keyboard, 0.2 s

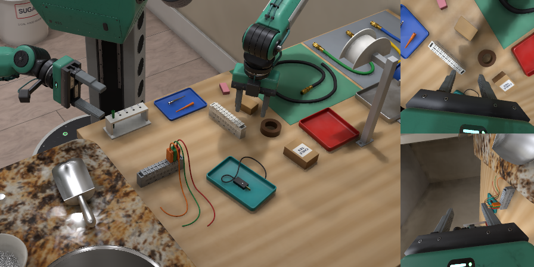R -169 923 1079, 83 7 -56, -8 100 0, 68. L 198 1032 1205, 0 100 0, 97 0 -25, 54. Camera 1973, 5 68 73, 100 -7 0

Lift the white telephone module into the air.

L> a9 w6 i1 q6 j1
